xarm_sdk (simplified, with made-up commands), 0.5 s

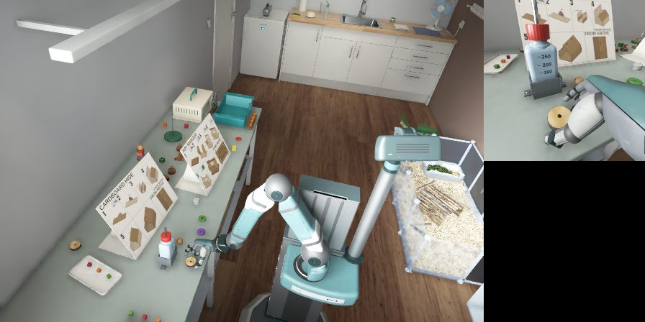R 118 -501 802, 51 -39 -77, -62 -79 0, 48, tips 15 4 125, 16 89 125, 6 44 75. Base. Camera 996 -130 2074, -78 -17 -60, -26 96 8
arm.set_servo_cartesian([118.0, -500.6, 802.0, -179.6, -39.9, -38.3])
arm.set_gripper_position(422)
arm.move_thumb(15.3, 4.0, 124.6)
arm.move_index(15.6, 89.5, 125.4)
arm.move_middle(6.0, 43.7, 74.6)
base.move(0.0, 0.0, 0.0)

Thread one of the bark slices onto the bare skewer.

arm.set_servo_cartesian([118.2, -501.2, 795.0, -179.7, -40.0, -38.4])
arm.set_gripper_position(419)
arm.move_thumb(15.2, 3.9, 124.6)
arm.move_index(15.6, 89.7, 125.4)
arm.move_middle(6.0, 43.7, 74.7)
